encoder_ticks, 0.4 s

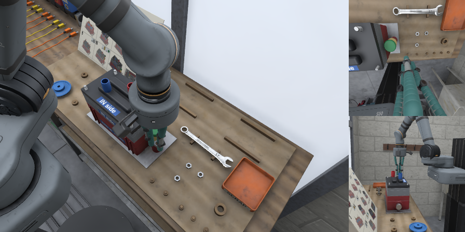R joints -30 84 14 126 -12 47 -106, 358 -148 1035, 0 1 -100, 64 -77 -1, 16. Torso joints 837. Base. Camera 155 -365 1560, 46 37 -81, 65 -76 2
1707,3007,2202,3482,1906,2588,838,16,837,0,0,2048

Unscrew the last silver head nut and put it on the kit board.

1783,3008,2385,3387,1940,2475,1114,12,837,0,0,2048
